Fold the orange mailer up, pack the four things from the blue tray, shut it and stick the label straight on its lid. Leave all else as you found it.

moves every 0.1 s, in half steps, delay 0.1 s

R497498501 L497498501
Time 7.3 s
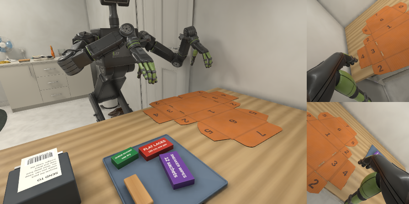C522 R491548438499600500565501424096t515488623i521606624m504606625r487607622l472604602e406529442 L572547517500600499435500576096t515512623i521394624m504394625r487393622l472396602e547550591

E506509
E520530
E534551
E538558
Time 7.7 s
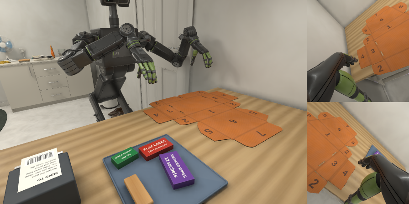C522 R491548438499600500565501424096t515488623i521606624m504606625r487607622l472604602e406529442 L572547517500600499435500576096t515512623i521394624m504394625r487393622l472396602e547550591

E528544
hold
hold
hold
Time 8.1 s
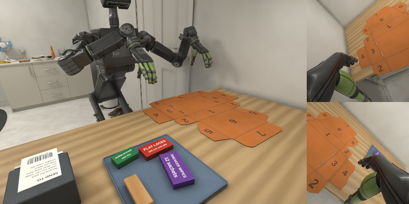C522 R491548438499600500565501424096t515488623i521606624m504606625r487607622l472604602e406529442 L572547517500600499435500576096t515512623i521394624m504394625r487393622l472396602e547550591

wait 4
Li499500500m500505500r500501500
Li497500500m500529496r500518501l500505503
Li495500500m501554477r501547490l503533506
Li495500500m502553460r502563461l507560489
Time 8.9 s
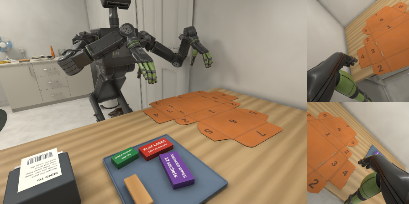C522 R491548438499600500565501424096t515488623i521606624m504606625r487607622l472604602e406529442 L572547517500600499435500576094t515512623i519394624m504412624r487403623l472399604e547550591

Lm502533455r502546449l507558460
Lm501511470r501519456l502531454
Lr501503479l501507471
Ll500499488
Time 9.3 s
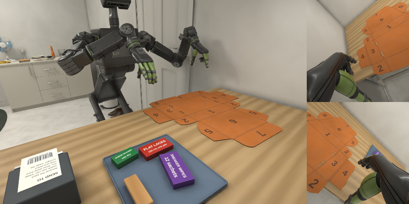C522 R491548438499600500565501424096t515488623i521606624m504606625r487607622l472604602e406529442 L572547517500600499435500576072t515512623i515395624m506456576r489459570l478462567e547550591

Lr501500498
Ll500499497
Rm500499500 Ll501500499
Ri498500500m500485500r500492501l500499501
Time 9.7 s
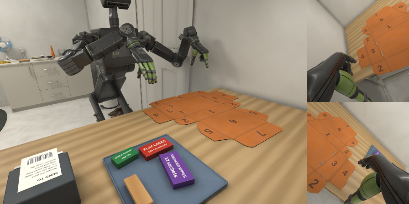C522 R491548438499600500565501424096t515488623i521606624m504606625r487607622l472604602e406529442 L572547517500600499435500576072t515512623i515395624m506456575r490460567l478461560e547550591

Ri496500500m500453485r500462496l502480507
Ri495500500m501444465r502437471l505448498
Rm502457453r502445450l507437471
Ri498500500m502481463r502472451l505457452
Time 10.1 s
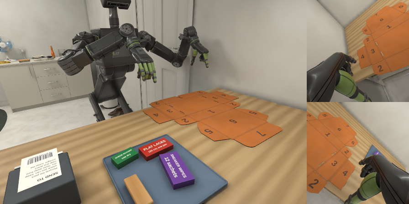C522 R491548438499600500565501424074t515488623i516605624m505549593r489545596l476554601e406529442 L572547517500600499435500576072t515512623i515395624m506456575r491460567l479461560e547550591

Rr501495472
Rl500500481
Rr500501497
Rr500500498
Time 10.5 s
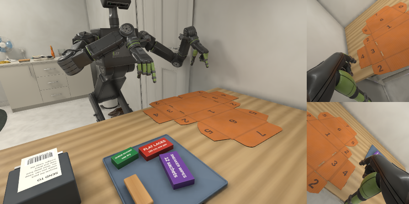C522 R491548438499600500565501424072t515488623i516605624m506543575r490541567l478539560e406529442 L572547517500600499435500576072t515512623i515395624m506456575r491460567l479461560e547550591

Rl501500499
R500500503501500498500
R504504511505500497500
R507508519514498493500
R514510527521498491500e500510503
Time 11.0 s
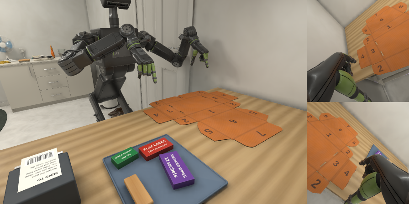C522 R493549441502600505566503425072t515488623i516605624m506543575r490540566l479539560e406530442 L572547517500600499435500576072t515512623i515395624m506456575r491460567l479461560e547550591

R517512535526500488500e500510503
R521516547533500486500e499516504
R523514553541500482500e496524507
R526510562548502480500e498524509
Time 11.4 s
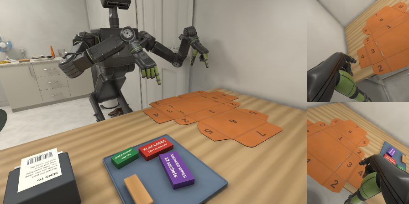C522 R498552451512595530566515427072t515488623i516605624m506543575r490540566l479539560e406534443 L572547517500600499435500576072t515512623i515395624m506456575r491460567l479461560e547550591

R528504569555504481500e498526509
R527496573564508481500e498530512
R529484574572510480500e494534513
R527472570579514481500e493536515
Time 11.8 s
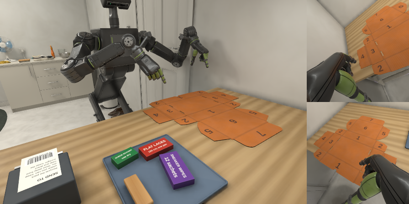C522 R505550469527567569566539436072t515488623i516605624m506543575r490540566l479539560e405540446 L572547517500600499435500576072t515512623i515395624m506456575r491460567l479461560e547550591

R525460563586516482500e491538516
R523446551595520484500e489540519
R521434531601522486500e489542522
R518428510608524490500e489542525
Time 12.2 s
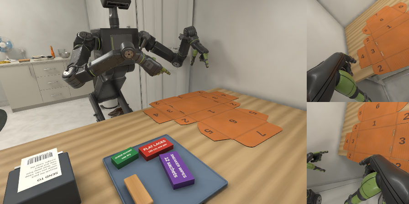C522 R512537481544504590565568465072t515488623i516605624m506543575r490540566l479539560e403548450 L572547517500600499435500576072t515512623i515395624m506456575r491460567l479461560e547550591

R514428483613524493500e488542527
R510434454619524496500e487542528
R504440427625524498500e484542528
R498448407625524498500e482536527
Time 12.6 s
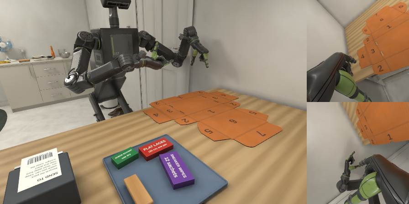C522 R515519470558435550564574521072t515488623i516605624m506543575r490540566l479539560e400557455 L572547517500600499435500576072t515512623i515395624m506456575r491460567l479461560e547550591

R489452396623522497500e482528521
R481452392622520496500e483516514
R475454400616514493500e483506504
R470460414607510494500
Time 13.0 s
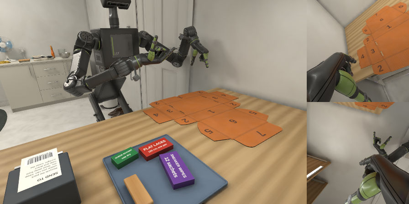C522 R513509444559425471571532563072t515488623i516605624m506543575r490540566l479539560e396560458 L572547517500600499435500576072t515512623i515395624m506456575r491460567l479461560e547550591

R471476429602506497500
R473490443599504497500
R475512458597502501500
R478528476594500504500e488492495
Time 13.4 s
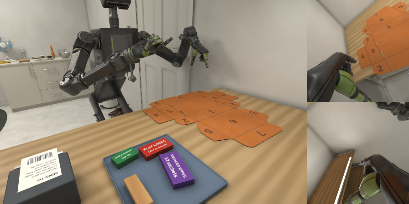C522 R507509429558467425573481565072t515488623i516605624m506543575r490540566l479539560e392558456 L572547517500600499435500576072t515512623i515395624m506456575r491460567l479461560e547550591

R481540492590500508500e490494497
R481550507586498513500e491492495
R479558522582498517500e488490492
R477564533575498519500e488490492
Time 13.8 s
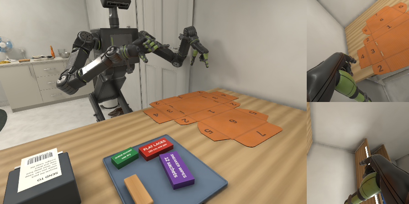C522 R503523430558526423577452542072t515488623i516605624m506543575r490540566l479539560e390556455 L572547517500600499435500576072t515512623i515395624m506456575r491460567l479461560e547550591

R474568543573498522500
R470570551567500526500
R466568555562500526500
R462566557558500528500
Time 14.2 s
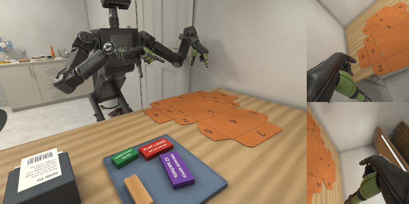C522 R496540442549570448586452517072t515488623i516605624m506543575r490540566l479539560e387555454 L572547517500600499435500576072t515512623i515395624m506456575r491460567l479461560e547550591

R461560556551500530500
R462554551545500528500
R463546550539502525500
R465536544532502524500
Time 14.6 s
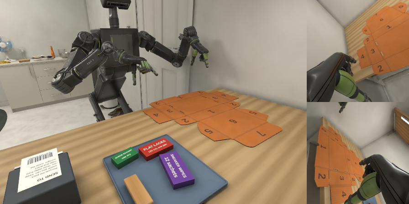C522 R487554454531592477595468502072t515488623i516605624m506543575r490540566l479539560e385555455 L572547517500600499435500576072t515512623i515395624m506456575r491460567l479461560e547550591

R469526537524500521500
R473520529520500517500
R479514522514500512500
R487506512508500506500
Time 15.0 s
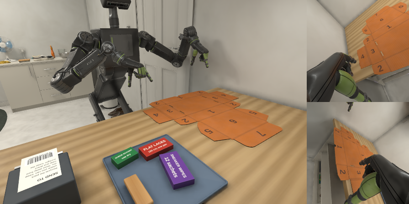C522 R481559461519598491598481498072t515488623i516605624m506543575r490540566l479539560e384555454 L572547517500600499435500576072t515512623i515395624m506456575r491460567l479461560e547550591

R495502506505500504500
R499498502502500501500
hold
hold
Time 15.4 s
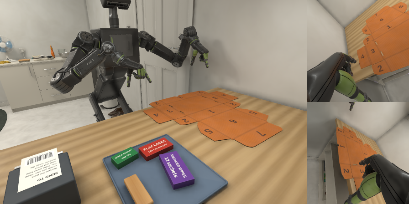C522 R480559462517598493598483497072t515488623i516605624m506543575r490540566l479539560e384554454 L572547517500600499435500576072t515512623i515395624m506456575r491460567l479461560e547550591

hold
hold
hold
R496498502
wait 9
B501499501
B506495506
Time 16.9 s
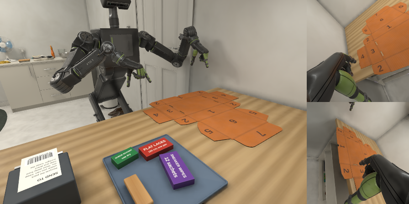C522 R480559462517598493598483497072t515488623i516605624m506543575r490540566l479539560e384554454 L572547517500600499435500576072t515512623i515395624m506456575r491460567l479461560e547550591

B513488513
B522480522
B530473529
B537468536
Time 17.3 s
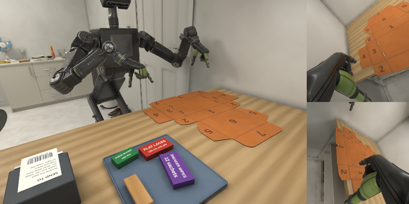C522 R485559456517598493598483502072t515488623i516605624m506543575r490540566l479539560e390554439 L574547516500600499431501573072t515512623i515395624m506456575r491460567l479461560e545550586

R501500496 B542464541
B547461546
B549459547
B550458548
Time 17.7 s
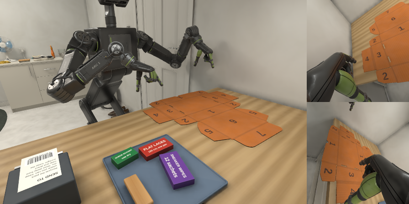C522 R499559438518598496597483515072t515488623i516605624m506543575r490540566l479539560e408554409 L579547509500600499422501563072t515512623i515395624m506456575r491460567l479461560e541550575

B548459547
B546461546
B543464542
B537468537
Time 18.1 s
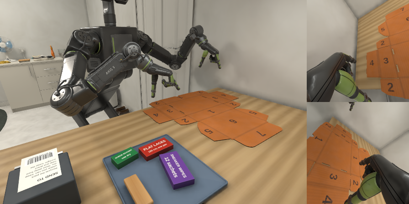C522 R517559421518598499594483529072t515488623i516605624m506543575r490540566l479539560e431554380 L586547502500600499414500551072t515512623i515395624m506456575r491460567l479461560e539550563

B530473530
B523480523
B515487515
B507494507
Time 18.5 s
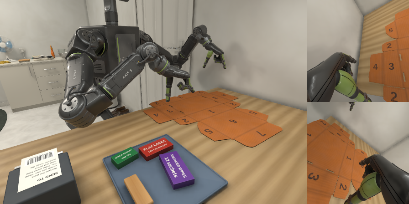C522 R528559412518598500591483537072t515488623i516605624m506543575r490540566l479539560e444554366 L591547499500600500410500544072t515512623i515395624m506456575r491460567l479461560e538550557

hold
hold
hold
hold
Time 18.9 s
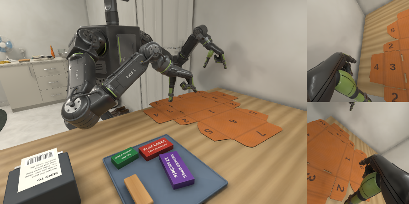C522 R529559412519598500591483537072t515488623i516605624m506543575r490540566l479539560e444554366 L591547500500600499410501543072t515512623i515395624m506456575r491460567l479461560e539550557

hold
hold
hold
hold
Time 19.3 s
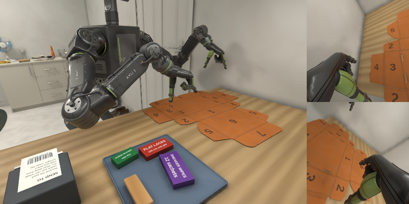C522 R529559412518598500591483537072t515488623i516605624m506543575r490540566l479539560e444554366 L591547499500600499410500543072t515512623i515395624m506456575r491460567l479461560e539550557

hold
hold
R499492498e500494500 L499492498e500494500
R498478501e500478500 L497476499e500478500
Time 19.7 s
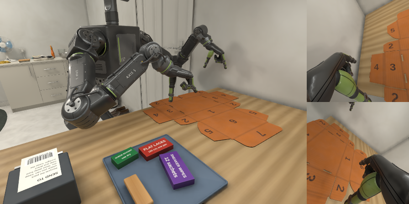C522 R529559412518598500591483537072t515488623i516605624m506543575r490540566l479539560e444554366 L591546499500600499410500543072t515512623i515395624m506456575r491460567l479461560e539550557

R498462501e500464500 L498462501e500466500
R498460501e500462500 L498460501e500462500
R497470499e498470501 L498470501e500470500
R497486499
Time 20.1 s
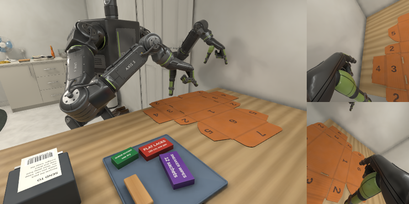C522 R529551412519598500591483537072t515488623i516605624m506543575r490540566l479539560e444546365 L591539499500600499410500543072t515512623i515395624m506456575r491460567l479461560e539542557

hold
hold
L497494499
hold
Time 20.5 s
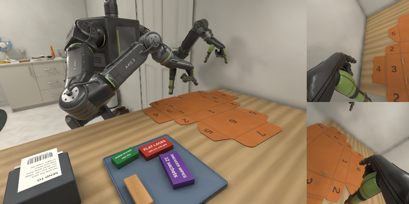C522 R529551412518598500591483537072t515488623i516605624m506543575r490540566l479539560e444546365 L591539499500600499410500543072t515512623i515395624m506456575r491460567l479461560e539542557

R498498501
hold
L498498501
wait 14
R497506499t500503501i500497501 L497508499499504498500t500497501i500506501
R496514500t500512501i499489501 L497522495498508496500t500488501i500517498
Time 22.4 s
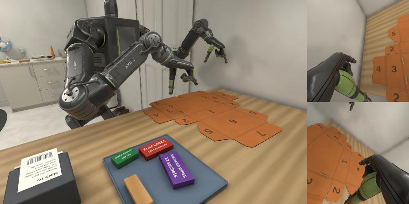C522 R529551412519598500591483537072t515488623i516605624m506543575r490540566l479539560e444546366 L591539499500600499410501544072t515512623i515395624m506456575r491460567l479461560e538542557

R496522500i499489501 L497536493497514495500i500517497
R495530498t500512500i500487497 L497546493499520494500t500488500i500512495
R495540498t500509496i500490494 L497556490498522492500t500491496i500504495
R493546499t500506497i500493494 L497560490498524492500t500494497
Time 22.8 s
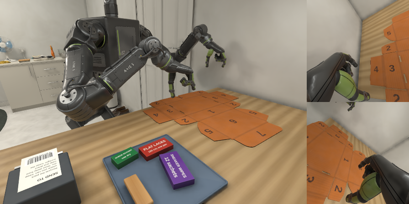C522 R529557411518598500591483537051t515501624i515590624m506543575r490540566l479539560e440549366 L591548498504600498416505554049t515499624i515414621m506456575r491460567l479461560e532548561

R492548497t500505495i500498498 L497560490497524493500t500495495i499500500
R492548497t500506501i500495501m500500499r500500499l500501499 L497560490496524491500t500496502i500505500m500500499r500500499l500500499
R493550499t500499500i500500499l500501500 L497560490497524490500t500501501i500501500
R493550499t500500498i500501500 L497560488498522492500t500499498
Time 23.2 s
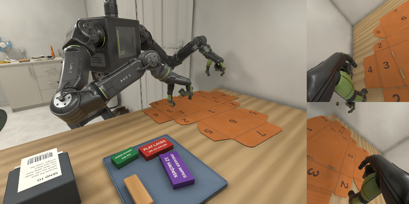C522 R528568411519598501591483537040t515509621i515584621m506543574r490540566l479539559e433552368 L592562495510599495428511568040t515492622i515417619m506456574r491460566l479461560e525553565

R493550499t500505497i500497500m500500499r500500499l500500499 L497560488497522493500t499501495i500497499
R495548498t500500496i500501499m500500501r500500501l500499500 L496558491496524491500t499500496i500498500
R495542498t500502500i500497499m500501500r501500500 L497556495497518493500t500500498
R496536500t500504501i500495499m500500497r500501498l501500498 L498552496498512496500t500500499
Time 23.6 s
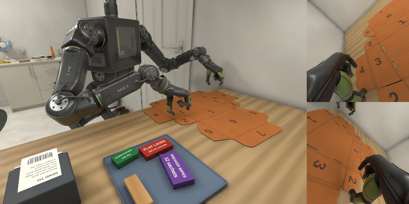C522 R527580411519598501591483537038t515511618i515583619m506543574r490540566l478539559e429555370 L592576493515598491441516579042t515492618i515415618m506456574r491460566l479461559e519556566

R497528499t500498499i500502499m500500501r500500501l501500500 L498544496499508498500
R498520501t500497498m500500501r500500501 L497532499
R497510499m500500502 L497518499
R497504499498502501500l500500501
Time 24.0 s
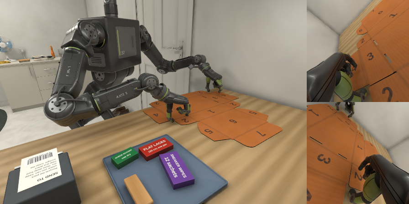C522 R526585411519598501591482537039t515510617i515584618m506544574r490540566l479539559e427556372 L592584492515598489445518582042t515492617i515414618m506456574r491460566l479461559e517558566

Rt500497500
R500500500500500500500 L500502500
Rt500496501
R503502505t500496501 L501502493
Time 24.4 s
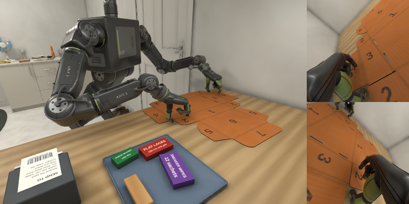C522 R526585411519598500591483537040t515510617i515585618m506544574r490540566l479539560e427556372 L592584492515598490445517582041t515492617i515414618m506456574r491460566l479461559e517558566

R509502509t500495501 L502502486t501500501
R515504499 L498502487t501500501
R520504486 L493502495
R525504474t501500500 L487502495t502500500
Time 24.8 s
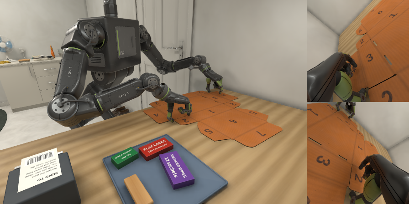C522 R529585411518598500591483537044t515505617i515585618m506544574r490540566l479539560e431556372 L592584490516598490445517582041t513492618i515414618m506456574r491460566l479461559e518558565

R530502465t500501500 L482502495t503501500
R534502464 L479502494
R535502463t499501500 L479502494t504502500
R534502466 L479502494
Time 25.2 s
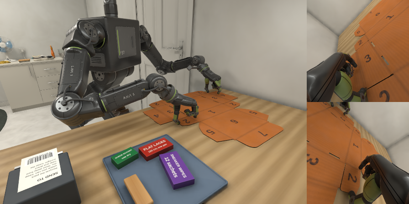C522 R535585404518598500591483537043t516506617i515585618m506544574r490540566l479539560e435555371 L588584490516598490446517582041t514491617i515414618m506456574r491460566l479461559e516559565

R535502467t499501501 L479502493
R536502469t498501501 L479502493
R536502469t498501501 L478502491t503502501
R536502469t498501500 L478502491
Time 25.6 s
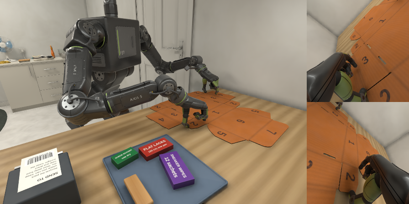C522 R543585397518598500591483537042t516508618i515585618m506544574r490540566l479539560e441553370 L584584488516598490446517582041t515491617i515414618m506456574r491460566l479461559e514560566

R537502471 L477502489t504502501
R537502471 L476502487
R536500474 L476502487
R536500474 L476504487
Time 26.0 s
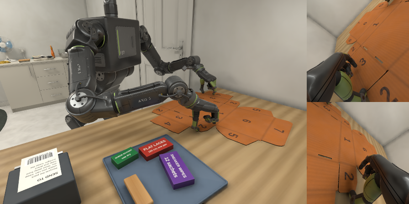C522 R551585391518598500591483537041t515509617i515585618m506544574r490540566l479539560e448552371 L580584486516598490446517582042t515492618i515414618m506456574r491460566l479461559e512561566

R539502475 L475504485
R538502477 L477502485
R536502478 L476502483t504501500
R536502478502500499500 L476502483
